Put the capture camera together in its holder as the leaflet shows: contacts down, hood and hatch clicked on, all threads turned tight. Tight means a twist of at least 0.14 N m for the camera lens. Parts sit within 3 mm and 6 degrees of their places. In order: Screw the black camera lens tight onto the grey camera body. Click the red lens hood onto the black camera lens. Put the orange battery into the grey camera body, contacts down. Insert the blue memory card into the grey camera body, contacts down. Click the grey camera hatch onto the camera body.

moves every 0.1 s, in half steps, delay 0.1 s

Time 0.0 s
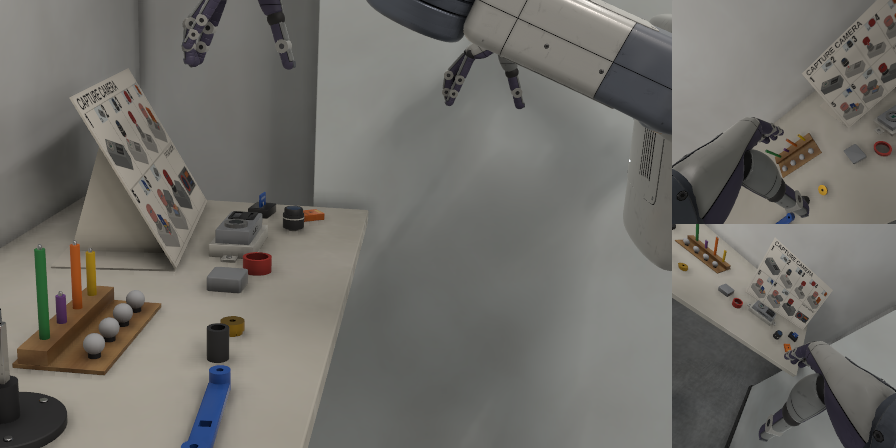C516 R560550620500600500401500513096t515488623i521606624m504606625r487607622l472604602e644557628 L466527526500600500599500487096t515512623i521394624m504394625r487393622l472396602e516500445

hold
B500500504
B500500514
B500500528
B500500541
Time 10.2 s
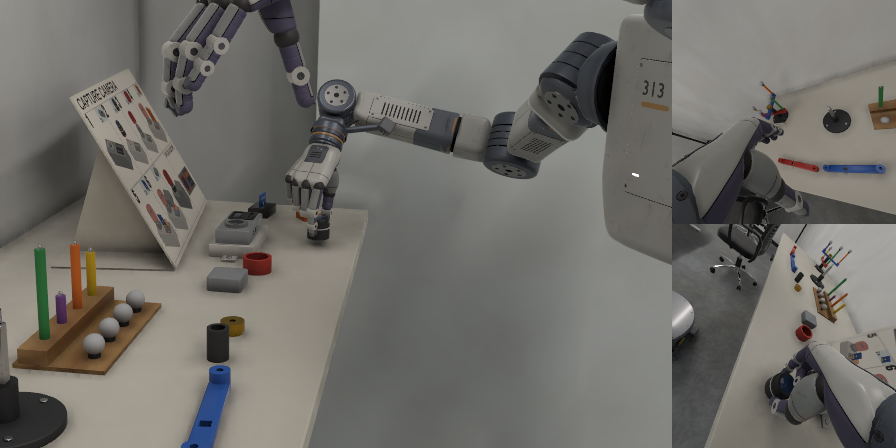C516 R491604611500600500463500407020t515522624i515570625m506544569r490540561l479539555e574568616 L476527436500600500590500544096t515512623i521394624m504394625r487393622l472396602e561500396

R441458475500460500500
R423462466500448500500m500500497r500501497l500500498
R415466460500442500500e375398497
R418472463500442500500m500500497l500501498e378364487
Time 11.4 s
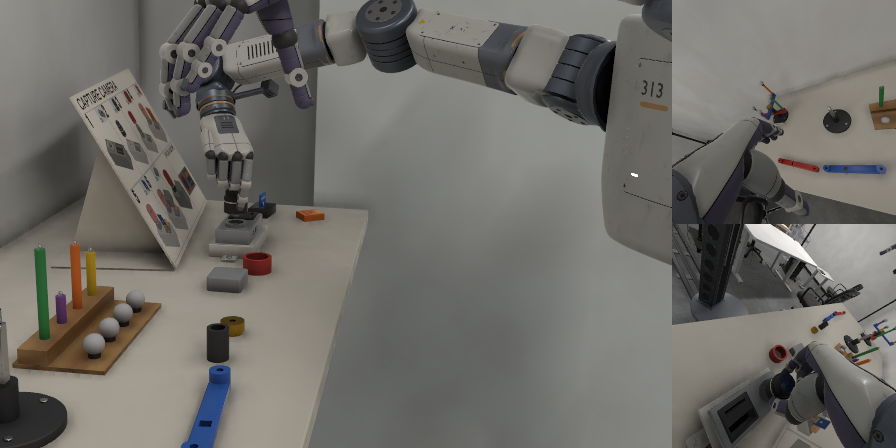C516 R457591597500600500540500409020t515522624i515570625m506545563r490543556l478541551e518522597 L475527435500600500590500544096t515512623i521394624m504394625r487393622l472396602e561500396

hold
R500500500
hold
hold
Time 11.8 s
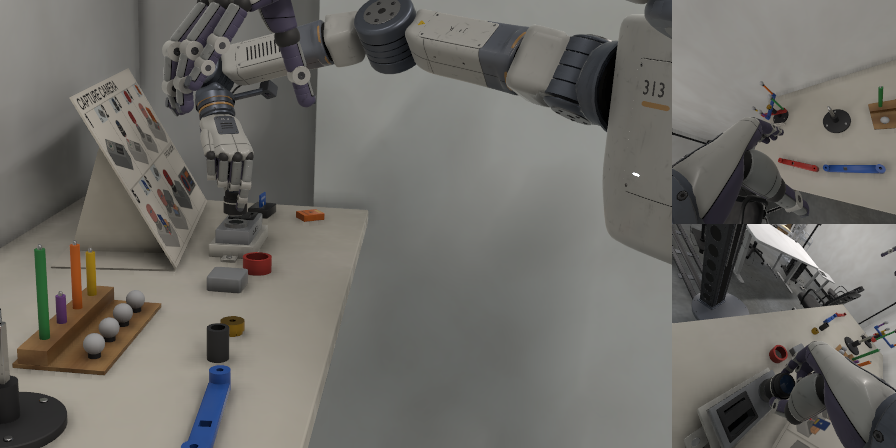C516 R457591597500600500541500409020t515522624i515570625m506545563r490543556l478542550e517522596 L476527436500600500590500544096t515512623i521394624m504394625r487393622l472396602e561500396

hold
hold
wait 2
R500500500
R501502502
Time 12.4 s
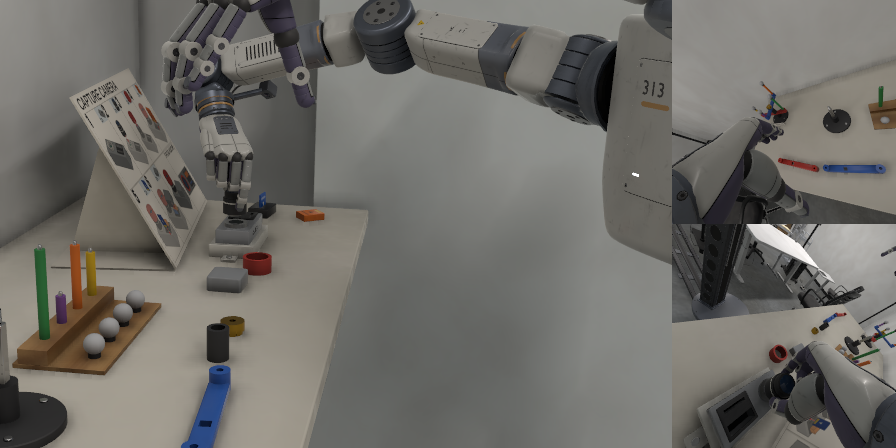C516 R457591597500600500541500409020t515522624i515570625m506545563r490543556l478542550e517522596 L476527436500600500590500544096t515512623i521394624m504394625r487393622l472396602e561500396

R504506502
R504510502
R503512500
R501514502
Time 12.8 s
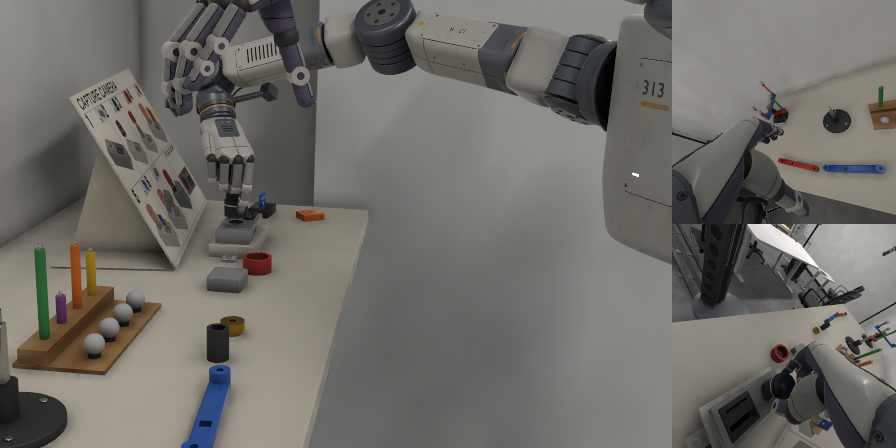C516 R457592597500600500541500409020t515522624i515570625m506545563r490543556l478542550e517522596 L476527436500600500590500544096t515512623i521394624m504394625r487393622l472396602e561500396

R500512500
R500510500
hold
hold
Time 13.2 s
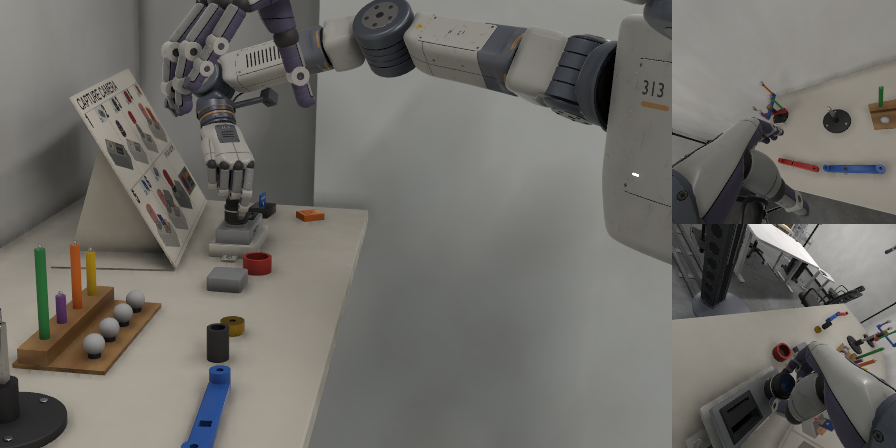C516 R457594597500600500541500409020t515522624i515570625m506545563r490543556l478542550e517523596 L476527436500600500590500544096t515512623i521394624m504394625r487393622l472396602e561500396

hold
hold
R500502500500524500500
R500502500502552499500t500520495i503480494
R501504502502580499500
